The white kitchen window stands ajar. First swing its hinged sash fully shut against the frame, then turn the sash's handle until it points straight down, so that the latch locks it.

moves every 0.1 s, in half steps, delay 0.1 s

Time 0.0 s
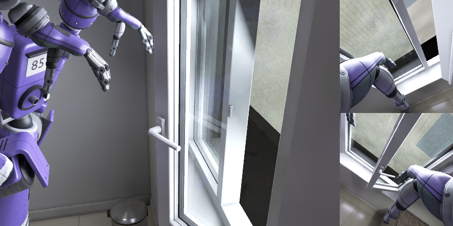C525 R451566418500600500596500528096t515488623i521606624m504606625r487607622e396580388 L468572511500600500404500472096t515512623i521394624m504394625r487393622e405573545

hold
R502506496501498497500t500505501i500495501m500495500r500495500
R508516490503498493500
R516530483508496486500i500495501m500495500r500495500
R524542478511492479500t500506500i500494500m500495500r500495500
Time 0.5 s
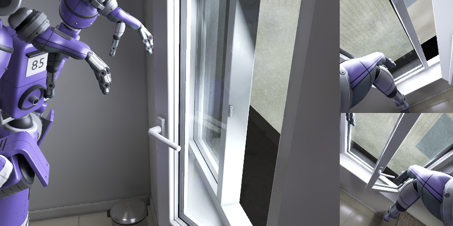C525 R453569417506600503595494530093t515493624i521600625m504602625r488602622e395585383 L468572511500600500404500472096t515512623i521394624m504394625r487393622e405573545

R531550479513490476500t500506500m500495500r500495500
R535556481514488473500t500506500i500496500m500495500r500495500
R539556488514488473500t500506500i500496500m500495500r500495500
R540552492514490473500t500506500i500495500m500495500r500495500
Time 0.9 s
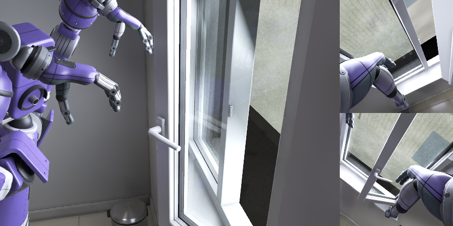C525 R460579413522597513590475535081t515499624i521595625m504596625r488596622e398599372 L468572511500600500404500472096t515512623i521394624m504394625r487393622e405573545

R541550498515490475500t500506500m500495500r500495500
R540546501513490476500t500506500i500495500m500495500r500495500
R541544506510490478500t500506500i500495500m500495500r500495500
R538540509510490478500t500505500i500495500m500495500r500495500
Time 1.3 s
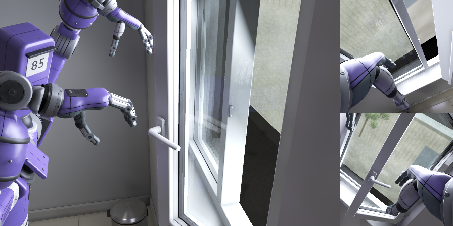C525 R470590413539589525580454538068t515506624i521589625m504590625r488590622e409621365 L468572511500600500404500472096t515512623i521394624m504394625r487393622e405573545

R538538512511492479500t500505500i500495500m500495500r500495500
R537534515509492480500t500505500i500495500m500495500r500495500
R534532517507492481500t500504500i500495500m500495500r500495500
R534530517507494484500t500504500i500495500m500495500r500495500
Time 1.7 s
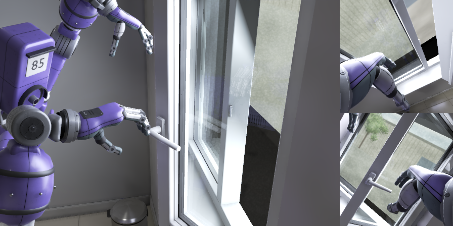C525 R478597417550579534569439539056t515512624i521582625m504584625r488584622e422641367 L468572511500600500404500472096t515512623i521394624m504394625r487393622e405573545

R531526516506494487500t500504500i500495500m500495500r500495500
R528524516506494487500t500504500i500495500m500495500r500495500
R528522516506494487500t500503500i500495500m500495500r500495500
R526520517504494488500t500503500i500495500m500495500r500495500
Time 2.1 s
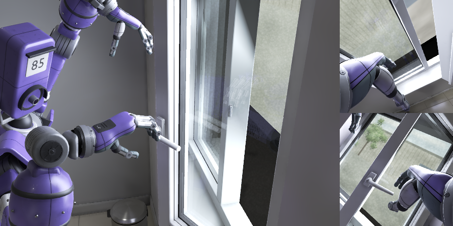C525 R486603421558571541559429538044t515517624i521576625m504577625r488577622e431657373 L468572511500600500404500472096t515512623i521394624m504394625r487393622e405573545

R523516514504496491500t500503500i500495500m500495500r500495500
R519514512504496491500t500504500i500495500m500495500r500495500
R516512511504498491500t500504500i500495500m500495500r500495500
R513510511503498493500t500504500i500495500m500495500r500495500
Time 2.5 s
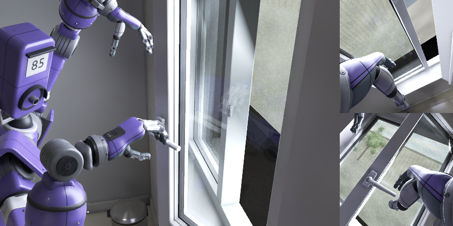C525 R490606424561565545553424538034t515521624i521569625m504571625r488571622e433664377 L468572511500600500404500472096t515512623i521394624m504394625r487393622e405573545

R511508507502498496500t500504500i500495500m500495500r500495500
R509506506502498496500t500504500i500495500m500495500r500495500
Rt500504500i500495500m500495500r500495500
Rt500504500i500495500m500495500r500495500
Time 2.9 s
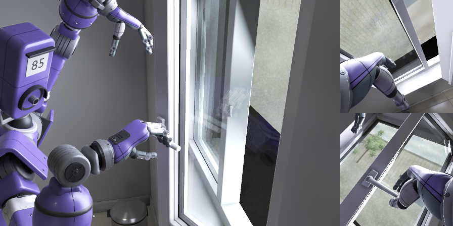C525 R492607426563562547550422537023t515526624i521563626m504565625r488564622e434667379 L468572511500600500404500472096t515512623i521394624m504394625r487393622e405573545

R500500500t500504500i500494500m500495500r500495500
Rt500504500i500494500m500495500r500495500
Rt500505500m500495500r500495500
Rt500505500
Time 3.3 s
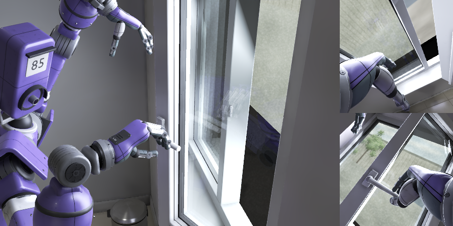C525 R492607426563562547550422537012t515530624i521557626m504558625r488558622e434667379 L468572511500600500404500472096t515512623i521394624m504394625r487393622e405573545

Rt500505500
Rt500505500
R501500502t500502499i500499499m500499499
R505500509500502500500t499501500i501500500m500499500
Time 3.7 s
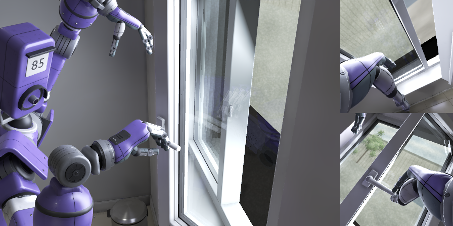C525 R493607426563562547550422537005t516536624i521556625m504556625r488556622e434667379 L468572511500600500404500472096t515512623i521394624m504394625r487393622e405573545

R510498517500504500500t500502500i500499500m500499500
R519498528501508497500t500507498i500497499m500498499
R527498537502510496500t501511497i499494498m500497499
R532500541502510496500t500500501i500502500m500501500
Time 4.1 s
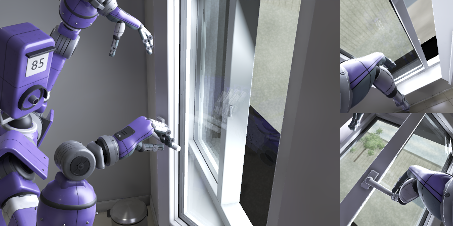C525 R496607430565562544551421535000t515540623i521553625m504555625r488556622e434665379 L468572511500600500404500472096t515512623i521394624m504394625r487393622e405573545

R536502544502510496500i500503501
R552504551504510495500t501497501
R563506558505510492500
R571506560505510492500e546502538
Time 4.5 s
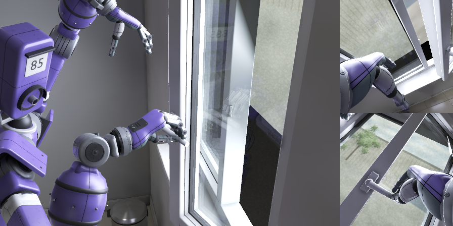C525 R505607440570559540551419529002t515539624i521556625m504556625r488556622e437662379 L468572511500600500404500472096t515512623i521394624m504394625r487393622e405573545

R574506556505512492500e556510555
R567504546505510492500
R557502536503510493500
R543502525501508495500
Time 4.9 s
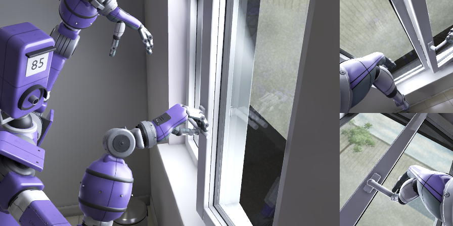C525 R521607452577554535549416522004t515537624i521556625m504556625r488556622e449663391 L468573511500600500404500472096t515512623i521394624m504394625r487393622e405573545

R532500518501506495500
R526500512501506497500t500501500
R521500511502506499500
R517500509502504499500
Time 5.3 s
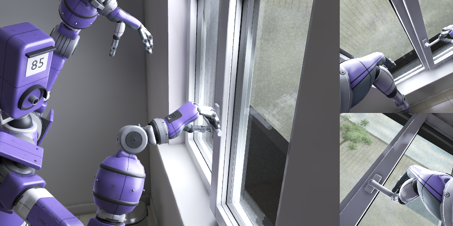C525 R527607455579552532548414519004t515537625i521556625m504556625r488556622e453664397 L468572511500600500404500472096t515512623i521394624m504394625r487393622e404573545

R514500508
R512500504499502498500
R511500503
R508500502500502500500
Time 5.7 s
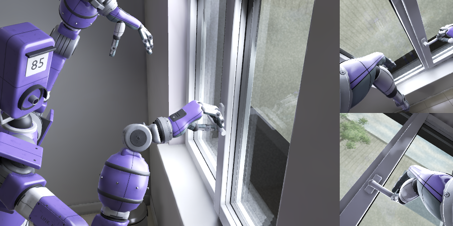C525 R530607456580551531547414519004t515537625i521556625m504556625r488556622e454664399 L468572511500600500404500472096t515512623i521394624m504394625r487393622e405573545

R507502503500504500500
R510502505
R513502506t499503499
hold
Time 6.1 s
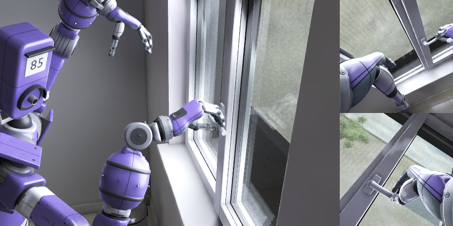C525 R530607456581551530548414518007t515534625i521556625m504556625r488556622e455664400 L468572511500600500404500472096t515512623i521394624m504394625r487393622e404573545

Rt500506498
hold
Rt501507498
R511506503503502501500t501508498
R512512500508502502500
R512522500516500504500t501509498
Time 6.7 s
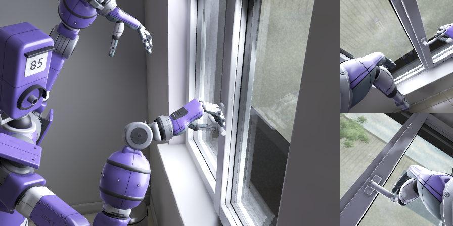C525 R530607456581551530548414516007t514535625i521556625m504556625r488556622e455664401 L468572511500600500404500472096t515512623i521394624m504394625r487393622e405573545

R512536500530498507500
R511548503541498513500t501503500i500499500r500499500
R512556509550498517500i500496499m500497499r500498499
R512558516556498520500t501503499i500494498m500496498
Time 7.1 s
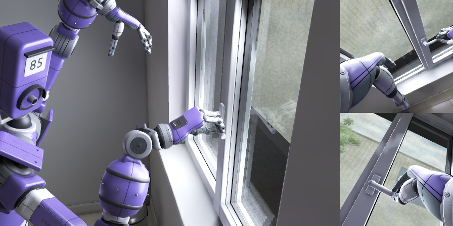C525 R530613456577547543553416495003t515540624i521557626m504558625r488557622e452675405 L468572511500600500404500472096t515512623i521394624m504394625r487393622e405573545

R510558524556498520500t501502499i500495498m500497499
R507554531556498520500t500501499i500496498
R505550539559498520500
R503544543558498519500t500504499i499495498
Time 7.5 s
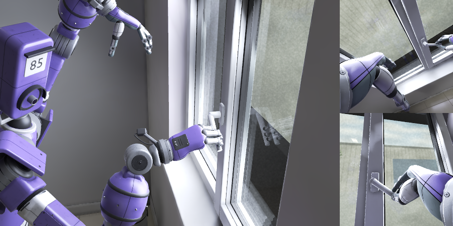C525 R529621459572536560563430467003t515539623i521556625m504556625r488555621e450686415 L468572511500600500404500472096t515512623i521394624m504394625r487393622e405573545

R501538548555498518500
R501532548555496518500e479534581
R501524548550496517500i500496499e483522550
R502518546543496514500e488514531
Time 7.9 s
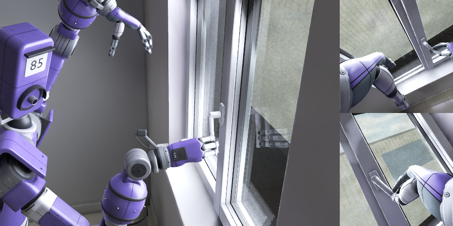C525 R528627468567514573572462442003t515538624i520556625m504556625r488555621e444698435 L468572511500600500404500472096t515512623i521394624m504394625r487393622e405573545

R503514543539496511500e491510524
R503508540533498508500e495506522
R503504536526498508500e498502515
R503504540520496506500t501505499e502498511
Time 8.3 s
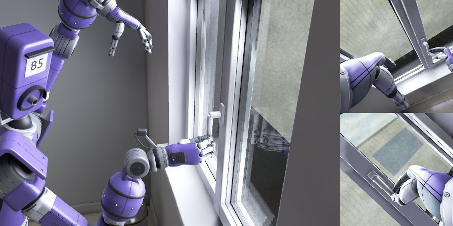C525 R526628472566498575574484434003t515539623i520557625m504557625r488555621e442700438 L468572510500600500404500472096t515512623i521394624m504394625r487393622e405573545

R504502542515494505500e502496508
R504502542511494503500e504496507
hold
R504500542501494502500
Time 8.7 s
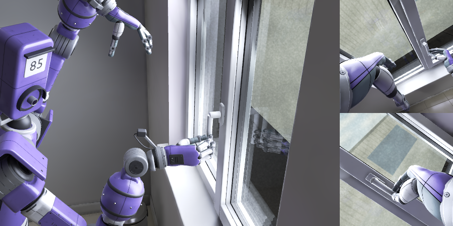C525 R526628473567492574574493433004t514540623i521559626m504560626r487558622e442700438 L468572510500600500404500472096t515512623i521394624m504394625r487393622e405573545

R506500541
Rr500499500
R505502539t501502499i500494498m500496499
R508504521t500501500i500497500m500498500
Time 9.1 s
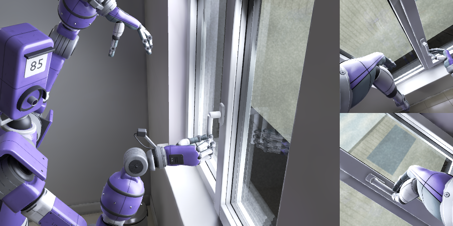C525 R526628473567492574574494433005t515540623i521560626m504560626r487558622e442700438 L468572510500600500404500472096t515512623i521394624m504394625r487393622e404573545

R507508500t500499500i500499500m500499500r500500499
R497508495t500499500i500501500m500501500r500501500
R482506494t499499500i500502500m500502500r500503500
R463500489495498499500t499498500i500502500m500503500r500504500
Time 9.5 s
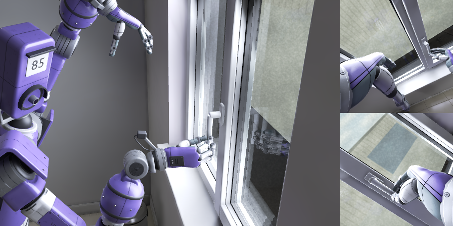C525 R525629472565492576576494435008t515539623i521561626m504562626r487559622e441701435 L468573511500600500404500472096t515512623i521394624m504394625r487393622e405573545

R447498485489500497500t500494500i500505499m500505499r500506500e484508465
R441496487484500496500t500487500i500509499m500509499r500509500
R443498490476498496500t501482501i500513499m500513499r500510500
R455498492476498496500t500480501i500516500m500515500r500513500
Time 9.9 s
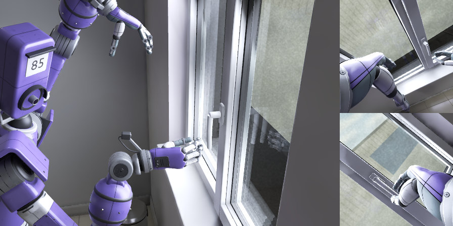C525 R512629469564500577576483437028t515527624i521570625m504571625r487568622e438702426 L468572511500600500404500472096t515512623i521394624m504394625r487393622e405573545

R468498494481500495500t500480501i500517500m500516500r500517500
R479498496486500497500t500481500i500517500m500518500r501515501
R488498500492500498500t500481500i500517500m500519500r500520500
Rt501482499i500516500m500519500r500518500
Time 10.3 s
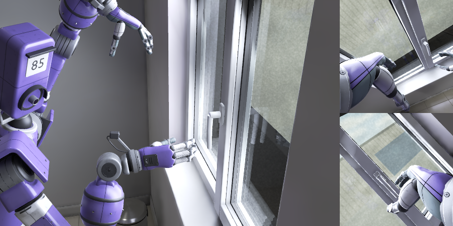C525 R508629468564506576575475439068t515506625i521589626m504589625r488585622e437701422 L468572511500600500404500472096t515512623i521394624m504394625r487393622e405573545

R499500498t500485498i500511499m500514500r500516499
Ri500507499
Ri500504499r500507500
Rt500498500r500504500
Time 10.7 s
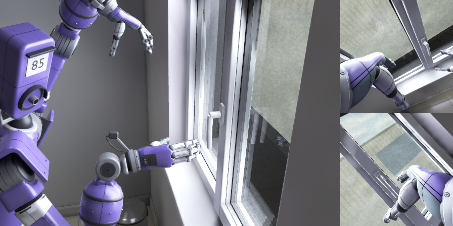C525 R507629468565507576575474439096t515489623i521604625m504606625r488604622e437701421 L468572511500600500404500472096t515512623i521394624m504394625r487393622e405573545

hold
hold
hold
hold
hold
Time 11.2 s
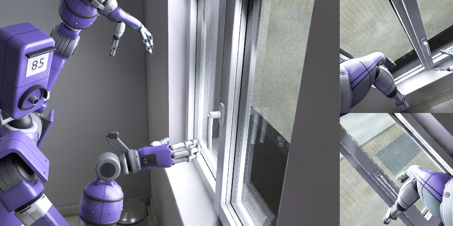C525 R507629468565507576575474439096t515488623i521606624m504606625r488607622e437701421 L468572511500600500404500472096t515512623i521394624m504394625r487393622e405573545

hold
hold
hold
hold
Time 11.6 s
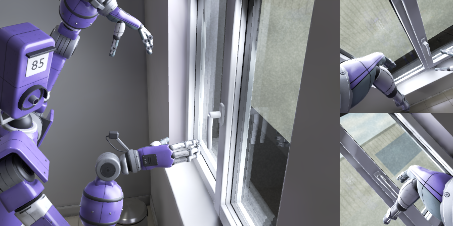C525 R507629468565507576575474439096t515488623i521606624m504606625r488607622e437701421 L468572511500600500404500472096t515512623i521394624m504394625r487393622e405573545

hold
hold
hold
hold
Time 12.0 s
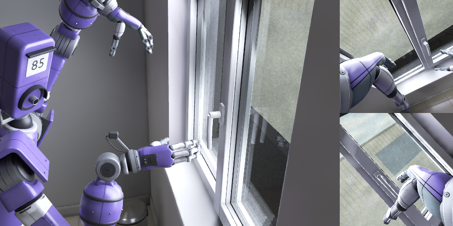C525 R507629468565507576575474439096t515488623i521606624m504606625r488607622e437701421 L468572511500600500404500472096t515512623i521394624m504394625r487393622e405573545

done
